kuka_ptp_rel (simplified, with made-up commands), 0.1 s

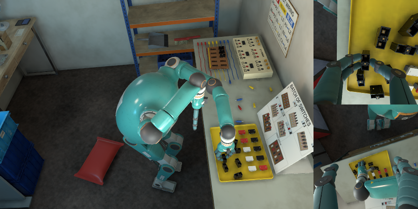R joints 8 139 67 105 -35 104 152, 320 -190 1153, 0 0 -100, 0 100 0, 126, tips 0 -75 146, 12 74 147, -12 74 147. L joints 133 1 -88 48 -72 83 97, 471 -216 855, -1 0 -100, 91 40 -1, 15, tips 0 16 144, 12 -17 146, -12 -16 146. Torso joints 368. Base. Camera 484 -1022 2188, -28 62 -74, 95 28 -12

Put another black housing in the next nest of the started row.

L: PTP_REL {A1 0.37, A2 0.11, A3 0.21, A4 -0.08, A5 0.20, A6 0.36, A7 -0.06}
L: GRIP(0.2)
L: SET_thumb({thumb_x 0.0, thumb_y -4.0, thumb_z -3.0})
L: SET_index({index_x 0.0, index_y 2.9, index_z -1.8})
L: SET_middle({middle_x 0.0, middle_y 2.9, middle_z -1.8})
